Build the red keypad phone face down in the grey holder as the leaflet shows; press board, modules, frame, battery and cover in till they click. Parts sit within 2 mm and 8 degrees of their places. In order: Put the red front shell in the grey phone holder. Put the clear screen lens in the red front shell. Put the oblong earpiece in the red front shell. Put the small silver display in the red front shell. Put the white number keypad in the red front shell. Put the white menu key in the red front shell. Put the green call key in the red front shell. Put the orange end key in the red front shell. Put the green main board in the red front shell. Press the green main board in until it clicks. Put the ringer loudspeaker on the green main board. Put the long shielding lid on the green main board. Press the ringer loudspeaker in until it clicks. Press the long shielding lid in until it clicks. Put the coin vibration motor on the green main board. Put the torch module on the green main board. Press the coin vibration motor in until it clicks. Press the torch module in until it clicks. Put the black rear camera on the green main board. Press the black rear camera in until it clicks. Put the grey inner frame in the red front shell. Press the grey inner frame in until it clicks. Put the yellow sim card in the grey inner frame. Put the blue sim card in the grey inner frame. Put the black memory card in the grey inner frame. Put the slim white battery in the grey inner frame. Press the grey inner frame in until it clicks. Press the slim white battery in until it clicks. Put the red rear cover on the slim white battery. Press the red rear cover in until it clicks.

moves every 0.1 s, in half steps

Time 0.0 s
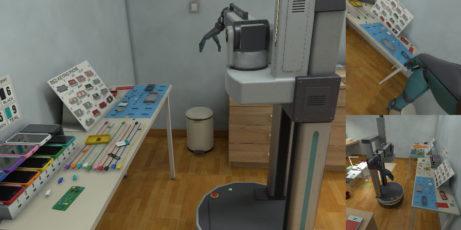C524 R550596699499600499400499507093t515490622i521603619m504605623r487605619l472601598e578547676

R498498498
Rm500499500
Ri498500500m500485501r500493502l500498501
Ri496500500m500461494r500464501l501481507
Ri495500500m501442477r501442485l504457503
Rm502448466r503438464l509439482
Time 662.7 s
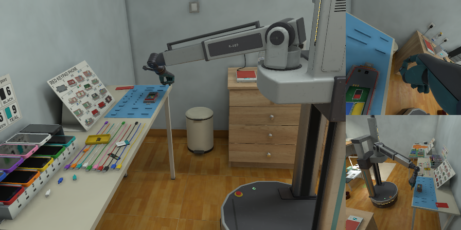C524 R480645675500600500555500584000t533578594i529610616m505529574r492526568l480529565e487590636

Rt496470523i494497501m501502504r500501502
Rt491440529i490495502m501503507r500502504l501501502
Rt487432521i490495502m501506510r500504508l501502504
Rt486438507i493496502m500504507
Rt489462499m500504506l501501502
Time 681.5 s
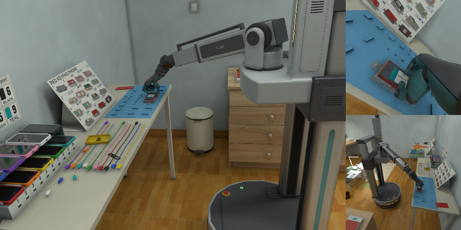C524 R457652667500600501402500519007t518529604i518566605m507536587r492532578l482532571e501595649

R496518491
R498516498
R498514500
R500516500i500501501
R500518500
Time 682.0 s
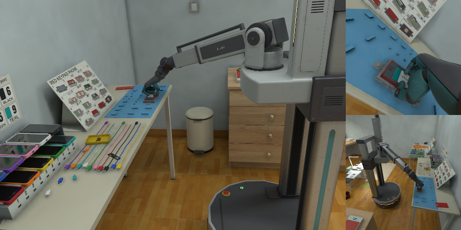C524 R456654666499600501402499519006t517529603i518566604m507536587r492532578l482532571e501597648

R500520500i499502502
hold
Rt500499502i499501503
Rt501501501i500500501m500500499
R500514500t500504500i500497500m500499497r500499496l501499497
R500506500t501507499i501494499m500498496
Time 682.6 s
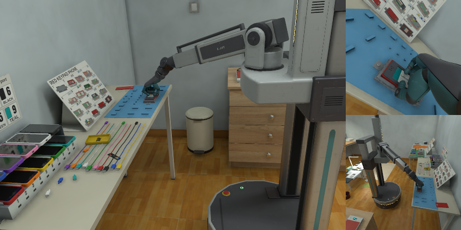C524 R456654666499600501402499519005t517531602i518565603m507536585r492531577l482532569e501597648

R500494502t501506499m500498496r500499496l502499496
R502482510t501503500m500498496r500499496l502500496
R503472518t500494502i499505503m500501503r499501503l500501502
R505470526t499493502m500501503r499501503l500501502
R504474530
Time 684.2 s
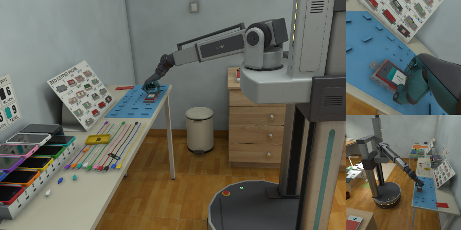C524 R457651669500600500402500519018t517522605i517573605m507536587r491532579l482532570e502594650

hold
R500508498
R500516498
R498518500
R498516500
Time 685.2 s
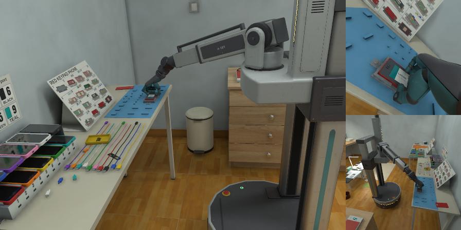C524 R457654668499600500402499519017t517523604i517573604m507536587r491532579l482532570e502597650

Ri499501502
Ri499501503
hold
hold
R500526500i499501504
hold
R500528500
R500530500
R500532500
R500534500i499502504
hold
Rt499499501i499502505
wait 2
R502528500i499503505
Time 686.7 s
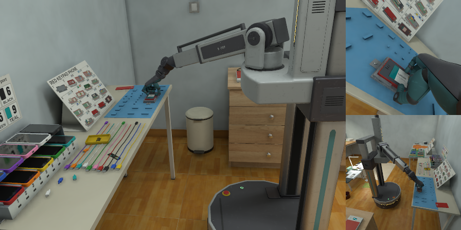C524 R457654668499600500402499519017t517522604i517572605m507536587r491532579l482532570e501598650

R502522500
R502516500
R502510500i499504505
R502502500
R502494500t501500499
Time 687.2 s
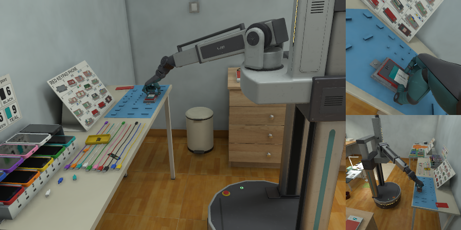C524 R457653668499600500402499519018t516522605i517573608m507536587r491532579l482532570e502596650

R500490500i499504502
R498486500i500503500
R498488500i500499497
Ri501497496
hold
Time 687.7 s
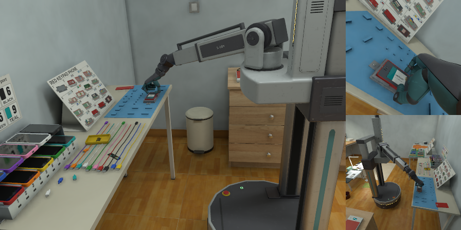C524 R457651669500600500402500519018t517522604i517574606m507536587r491532579l482532570e502594650

hold
R498504488t500502500i500497499
R496504480t500505500i500495500
R495502487i501495500
Ri501495500
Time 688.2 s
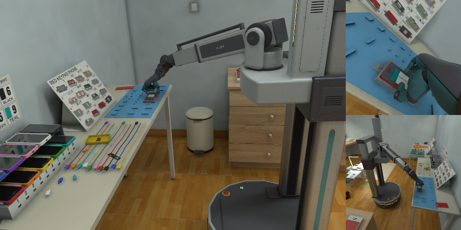C524 R457651666500600500402500519011t517526604i518569606m507536587r491532579l482532570e501594648

Rt500502500
Rt501502500
Rt500499499i500498499
Rt501504498i501494497m500499497r500499497l501499499
Rt500501500i499500500m499500500r500500499l500500501
R498508500i499502501
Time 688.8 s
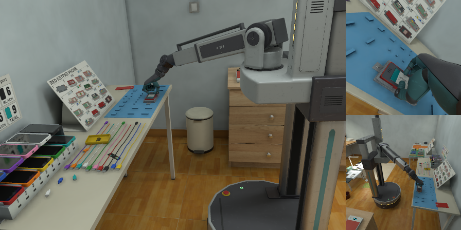C524 R457651666500600500402500519005t518530603i518564604m506536586r491531578l482532570e501594648

R498516500m500501501
R500518498
R500516498
R500516498
R500518500
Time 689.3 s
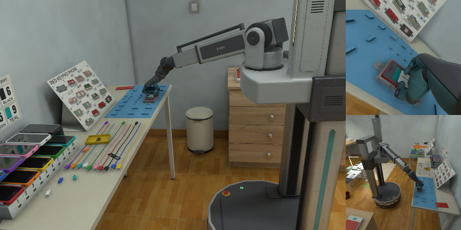C524 R457654666499600500402500519007t517529604i518566604m506537587r491532578l482532570e501597648

R500520500
R500524498
R500524498
R500526498i499500503
hold
R500528498t500499502i499501504
hold
Rt500499503i499501505
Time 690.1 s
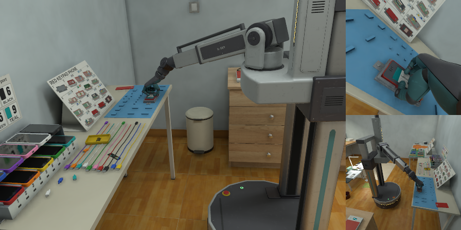C524 R456655666499600500402499519006t517530603i518565603m506537587r491532578l482532570e501598648

hold
Rt500498503i499502506
R502528498
R502522498i499503506
R502514498t501498503
R504506497i499504506
R504498497i499505505
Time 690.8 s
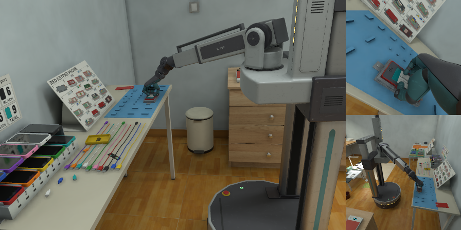C524 R457654666499600500402499519008t518528606i518565607m506537587r491532578l482532570e501597648

R502490500t500500499
R500486500t499501498i499504502
R500488500i500500498
Ri501498496
hold
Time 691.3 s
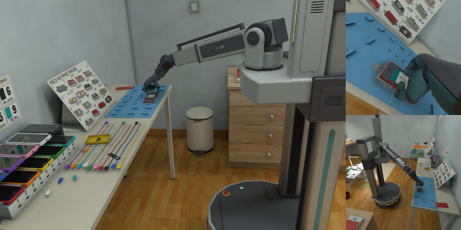C524 R457651666500600500402500519009t517528604i518567607m506537587r491532578l482532570e502594648

hold
R485486509t500499500i499501499
R472472522t500495500i499505500
R454474537t500492501i499508500
R442482550t499490502i499510499
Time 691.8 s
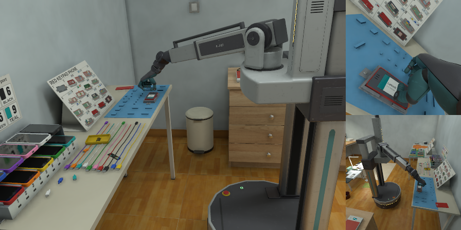C524 R450646672500600500402500519017t517523605i517573606m506537587r491532578l482532570e496590652

R441488552t498489504i498511504
R445490545t498492504
R458490535t499495503
R470492524
R486498511
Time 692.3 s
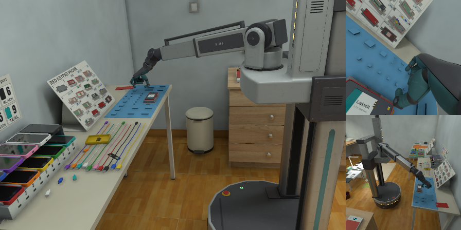C524 R438644682501600499402501519031t515513609i515582610m506537587r491532578l482532570e484588663

R494500503
hold
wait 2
B504495500
B512486500
B520477500
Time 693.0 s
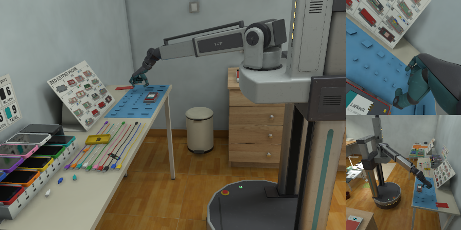C524 R436643684500600500402500519031t515513609i515582610m506537587r491532578l482532570e481588667

B527468500
B533461500
B538457500
B540454500
B540453500
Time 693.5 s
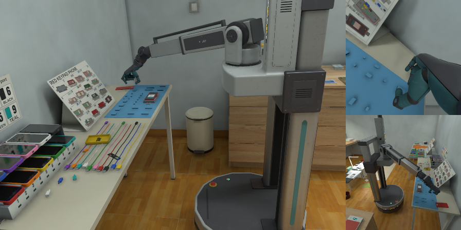C524 R419644708500600500402500519031t515513609i515582610m506537587r491532578l482532570e464588689

B539454501
B536458501
B531465500
B524473500
B517480500
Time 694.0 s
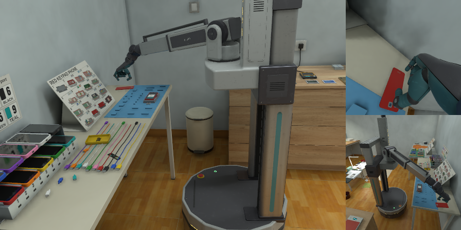C524 R403644730500600499402501519031t515513609i515582610m506537587r491532578l482532570e448588712

B509490500
hold
hold
hold
hold
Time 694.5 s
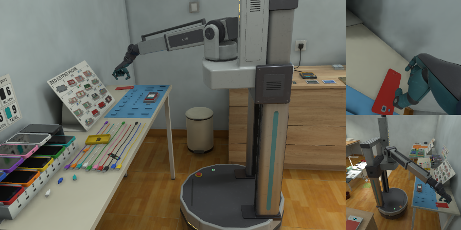C524 R401644733500600500402500519031t515513609i515582610m506537587r491532578l482532570e446588714

hold
hold
R504500499500520500500
R508502499500540500500
R509504496500552500500
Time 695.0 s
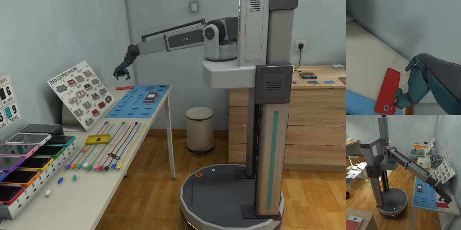C524 R402644733500600499406500533031t515513609i515582610m506537587r491532578l482532570e447589711

R509504496502560500500
R511504496502564500500
R511502496502566500500
R511502496502564500500
R511504496502564500500
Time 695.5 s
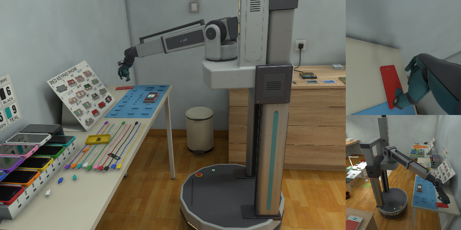C524 R405645732500600499440501580031t515513609i515582610m506537587r491532578l482532570e444589697

R512504498502566500500
R509504496502566500500
R512504498502564500500
R512508498502558498500
R506522499500538498500
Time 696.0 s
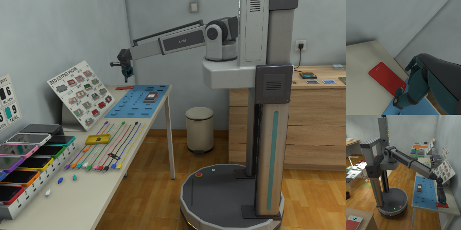C524 R409647732499600500495500600031t515513609i515582610m506537587r491532578l482532570e435591690

R500534498500518498500
R500524498
R500508500
hold
hold
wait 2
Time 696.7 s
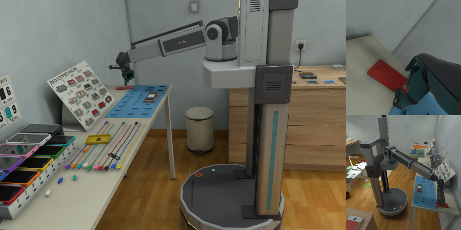C524 R410652731500600500503500600031t515513609i515582610m506537587r491532578l482532570e432595690

R486514501
R476528501498502498500
R474530501497502496500
R482524501
R490520500
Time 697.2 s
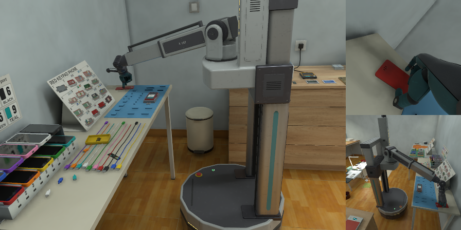C524 R405657732502600499504501600031t515513609i515582610m506537587r491532578l482532570e427600692

R496518499
hold
R500504500
Rt500501498
Rt501505497
hold
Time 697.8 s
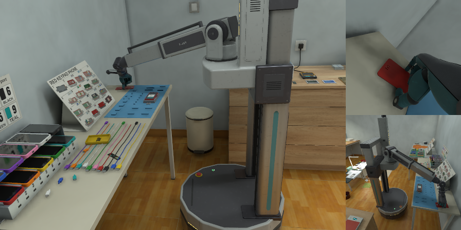C524 R405659732502600499504501600030t516515608i515582609m506537587r491532578l482532570e426602691

hold
Rt499501500i501495499m500499499l501500500
Rt499502500i501492498m500498496r500499496l501499497
Rl502499496
Rt500505499m500498496r500499496
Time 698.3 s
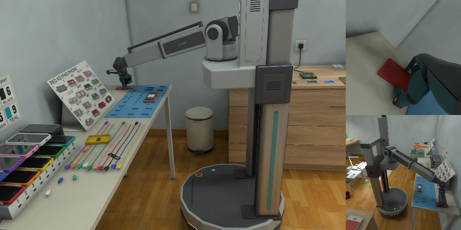C524 R405659732502600499504501600027t516516607i516580608m506535584r491531576l482531568e426602691

R500502498m500498496r500499496l502499496
R500500498t500506499i501495499m500498496r500499496l501499496
Rm500499496r500499496
R498498500i501494498m500499496r500499496l501500496
R498494500m500499496r500499496
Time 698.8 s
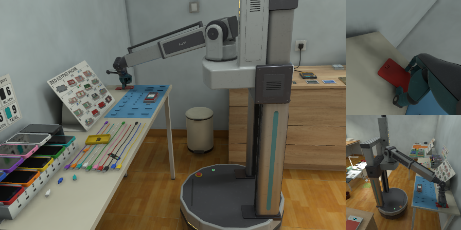C524 R405659732502600499504501600025t516516607i516580608m506533578r492530571l483530562e426602691

R498490500m500499496r500499496l501500497
R500486500m500499496r500499496l500500498
R500480500
R500478500m500500497r500500496l500501498
R500486500
